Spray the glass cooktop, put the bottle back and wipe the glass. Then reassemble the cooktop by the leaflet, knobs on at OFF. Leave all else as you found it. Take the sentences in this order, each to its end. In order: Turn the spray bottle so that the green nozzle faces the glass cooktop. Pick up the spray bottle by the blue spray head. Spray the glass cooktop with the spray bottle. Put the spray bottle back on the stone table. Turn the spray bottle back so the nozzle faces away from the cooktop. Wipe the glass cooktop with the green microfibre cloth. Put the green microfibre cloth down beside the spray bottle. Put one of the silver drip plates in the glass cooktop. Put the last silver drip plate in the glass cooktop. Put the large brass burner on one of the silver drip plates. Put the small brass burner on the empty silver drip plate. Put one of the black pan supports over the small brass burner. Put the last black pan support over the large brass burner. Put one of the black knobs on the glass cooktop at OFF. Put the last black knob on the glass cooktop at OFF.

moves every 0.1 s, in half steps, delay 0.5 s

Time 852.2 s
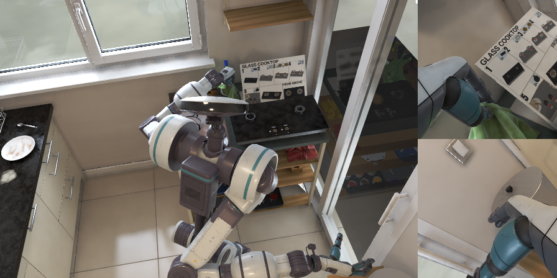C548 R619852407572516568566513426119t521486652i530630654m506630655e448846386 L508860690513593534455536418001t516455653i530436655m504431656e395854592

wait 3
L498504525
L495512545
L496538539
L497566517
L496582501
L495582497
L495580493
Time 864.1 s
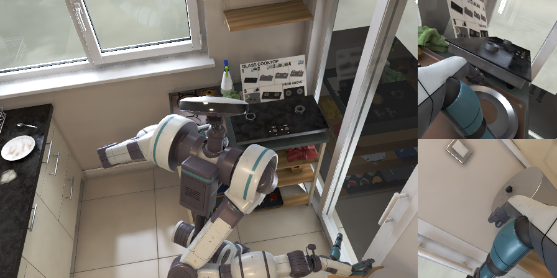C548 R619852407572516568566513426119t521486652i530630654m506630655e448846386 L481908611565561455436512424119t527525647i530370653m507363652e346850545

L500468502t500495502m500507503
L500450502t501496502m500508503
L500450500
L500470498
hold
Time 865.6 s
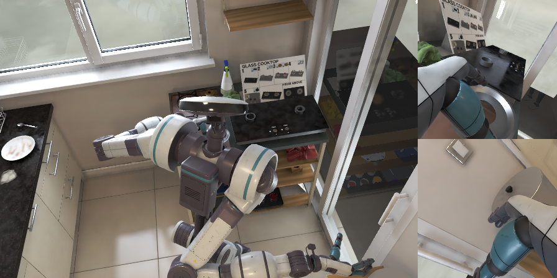C548 R619851407572516568566512426119t521486652i530630654m506630655e448846386 L486887613565561455436513425119t524522647i529377655m505363653e343838555

L597492539499502496500t501497501m500507501
L598496541501502496500
L598500541501502496500
L600500541501500496500
L600502541501500496500
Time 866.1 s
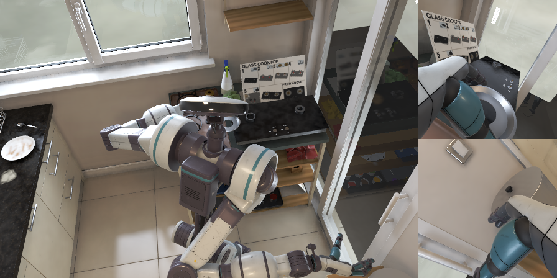C548 R619851407572516568566512426119t521486652i530630654m506630655e448846386 L502873619566559453434515426119t524522647i529377655m505363653e351840567

L598502541
L598502541502500498500e599522537
L600502541502500498500t498496501m501507501e601518535
L600502541501500496500e604516532
L599504539501500496500
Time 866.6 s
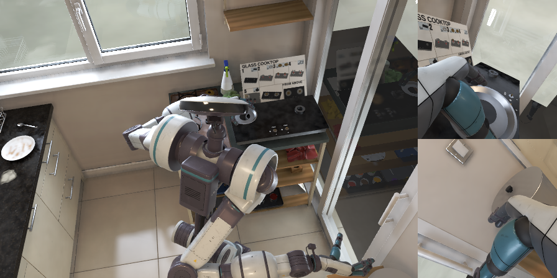C548 R619852407572516567566512426119t521486652i530630654m506630655e448846386 L528872630567556451433517428119t526522647i529377655m505363653e376856579

L598500541501500496500
L598502541502500498500
L598502541502500498500
L598502541502500498500
L591504538501500496500
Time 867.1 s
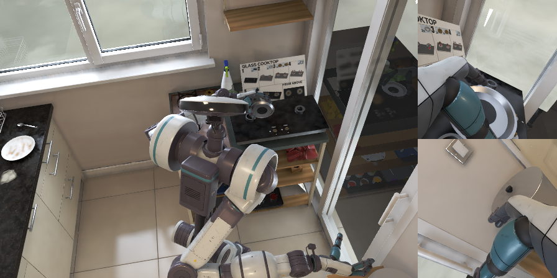C548 R619852407572517567566512426119t521486652i530630654m506630655e448846386 L554872640567554450432518429119t525522647i529377655m505363653e404862588

L580504534
L548504521
L515502508502498500500
hold
hold
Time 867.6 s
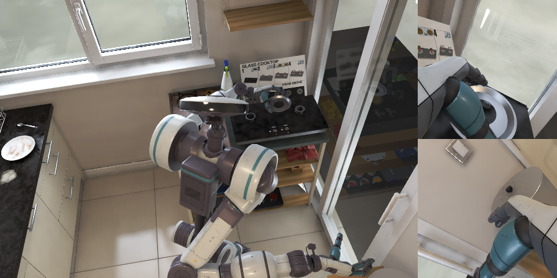C548 R619852407572517567566512426119t521486652i530630654m506630655e448846386 L580871651568552448431521431119t525522647i529377655m505363653e434862595

hold
hold
L500502502
L500502502
hold
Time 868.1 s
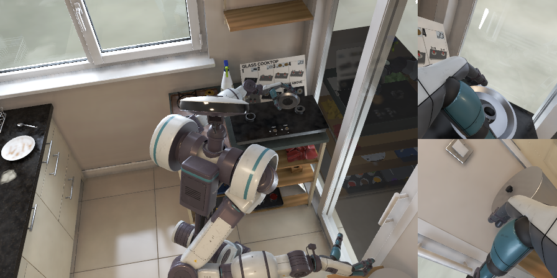C548 R619852407572517568566513426119t521486652i530630654m506630655e448846386 L591872655568552448431522431119t525522647i529377655m505363653e447860596

hold
hold
L522514497
L543526491
L557532487
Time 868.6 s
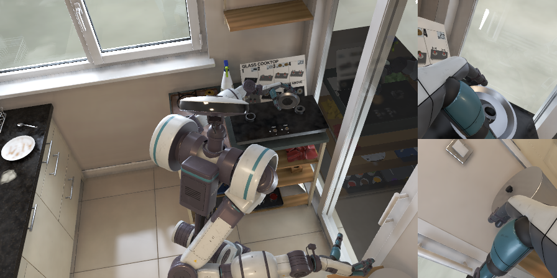C548 R619852407572516568566513426119t521486652i530630654m506630655e448846386 L591872656568552449431522431119t525522647i529377655m505363653e447860595

L555530489e550494494
L553530490500500502500
L549528490
L536524494
L520516499
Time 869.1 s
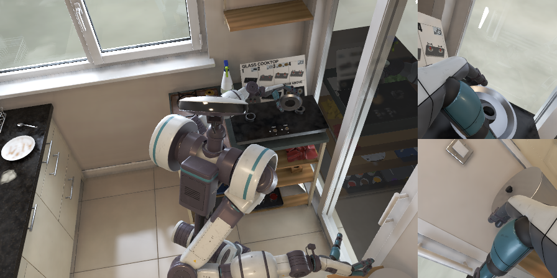C548 R619851407572516568566512426119t521486652i530630654m506630655e448846386 L597876655568552448431522431119t525522647i529377655m505363653e452861594

L511508502
L509510503
L509508503
L508508501
L510508500
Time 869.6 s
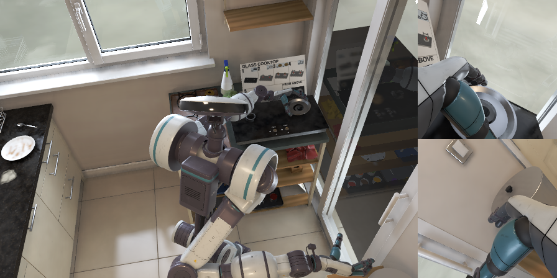C548 R619852407572517568566513426119t521486652i530630654m506630655e448846386 L609883653568552448431522431119t525522647i529377655m505363653e466859592

L510508500
L508510501499500508500
L506512501498500514500
L504506501
L502504502501500504500
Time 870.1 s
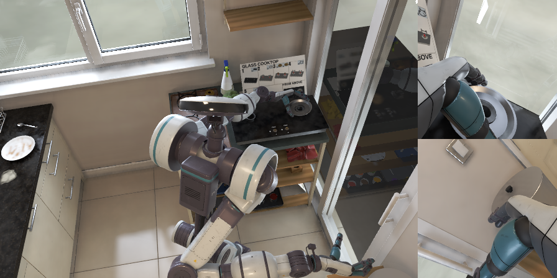C548 R619852407572517568566513426119t521486652i530630654m506630655e448846386 L611885653568552448431522431119t525522647i529377655m505363653e469859591

hold
hold
L500504500501500504500
L500510502499500508500
L500514502500500510500
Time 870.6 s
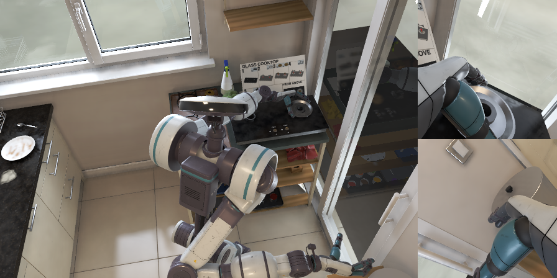C548 R619852407572516568566512426119t521486652i530630654m506630655e448846386 L612887653564556448430517431119t525523647i529377655m505364652e471856593

L502514500497500509500t498497501m501505501
L500508500t500499500m500502500
L500502500500500502500t500501500m499500500
L500502500t500501500i500499500m499500500
Lt500501500i500498500m499499500
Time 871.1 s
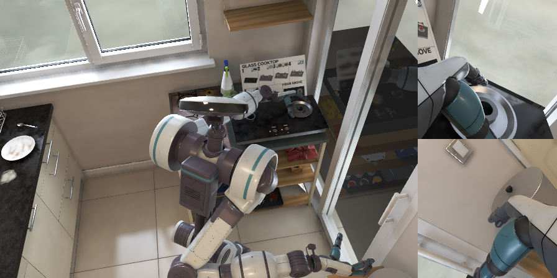C548 R619852407572516568566512426119t521486652i530630654m506630655e448846386 L612889653561559448429513431119t525523647i529377655m505364653e471855594

Lt499500499m499499499
Lt504503497i500497499m499497497
Lt499507494i500491496m499493494
Lt498510494i500490494m500490491
Lt495508495i500479488m501490492
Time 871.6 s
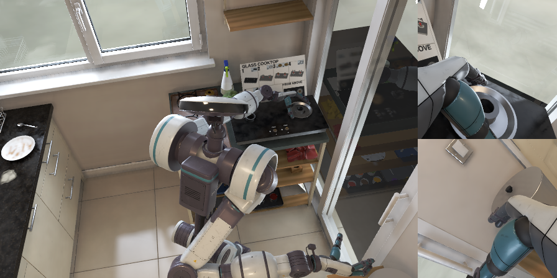C548 R619852407572516568566513426119t521486652i530630654m506630655e448846386 L612890653560560447429511431119t525525646i529375655m506362652e472854594

Lt498504498m501495496
Lt498500500i500488492m500499500
Lm500501501
Lt499498501
Lt500498501m500501500
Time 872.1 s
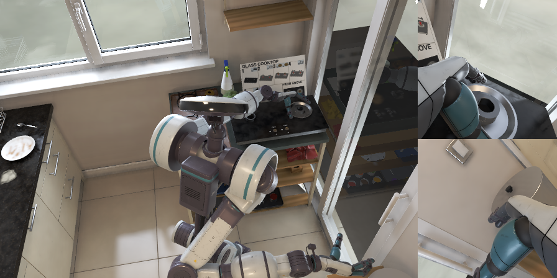C548 R619852407572516568566513426119t521486652i530630654m506630655e448846386 L612890653560560447429511431119t523535640i529364649m505352643e472854594

Lt500498501
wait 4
L500498498
hold
hold
hold
L485470496
L466442491500498500500
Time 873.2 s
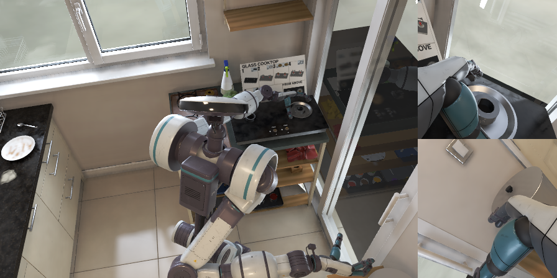C548 R619852407572516568566513426119t521486652i530630654m506630655e448846386 L612890653560560447429511431119t521533641i529352642m506352642e471854594

L433446484e396512520
L405474473500496500500e374522512
L390490469e366526501
L392484470498496498500
L394490470
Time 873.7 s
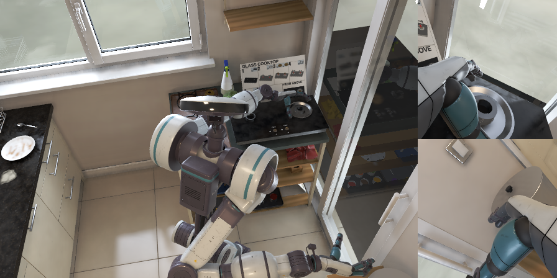C548 R620852407572517568566513426119t521486652i530630654m506630655e448846386 L611886652560560447429511431119t521533641i529352642m506352642e469854595

L394490470498498500500
L392490470500498500500
L390494471500498498500
L392498468498498498500
L392496470498498500500e385484476
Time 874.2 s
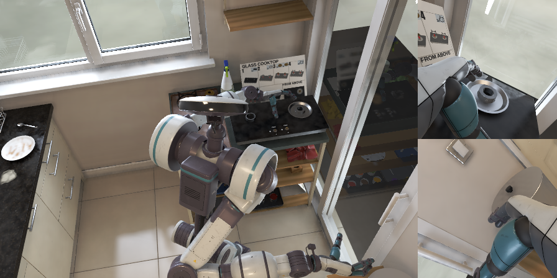C548 R619851407572516568567512426119t521486652i530630654m506630655e448846386 L586880646562561451432511427119t521533641i529352642m506352642e438859597

L392498470498498500500e386476473
L392500470498496500500e388472467
L392500470e391468463
L392500470498498500500e393462462
L392500470500498500500e395454462
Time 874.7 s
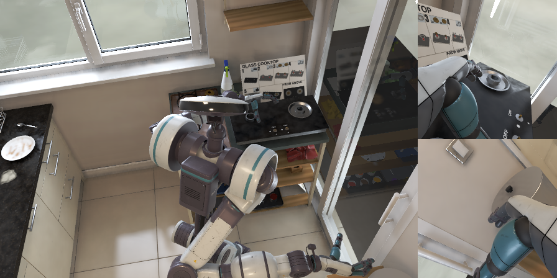C548 R619852407572516568567512426119t521486652i530630654m506630655e448846386 L555878637564561454435512425119t521533641i529352642m506352642e401859590

L392502470500496498500e396446460
L392500470
L392502470498498500500
L392500472498496500500
L394500472e415410461
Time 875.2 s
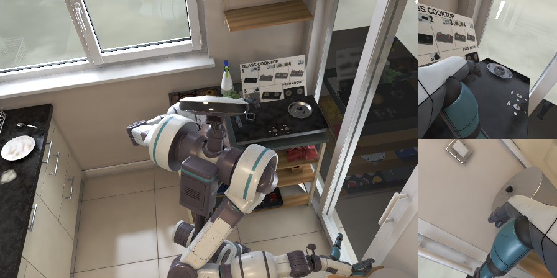C548 R619852407572517568567513426119t521486652i530630654m506630655e448846386 L530877630566561456438511423119t521533641i529352642m506352642e378852583

L413502477500498500500
L432502482500498500500
L443502485
L445502486498500500500
L447504486498498500500
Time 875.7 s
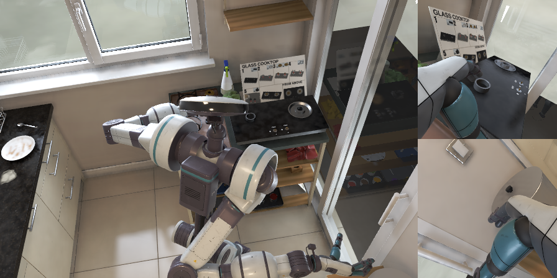C548 R619852407572516568567513426119t521486652i530630654m506630655e448846386 L502877622568561459441512420119t521533641i529352642m506352642e352834572

L449506486
L451506485500498500500e475508447
L445510484e476534425
L430516479500498500500e475544403
L417524477500496500500e475542393
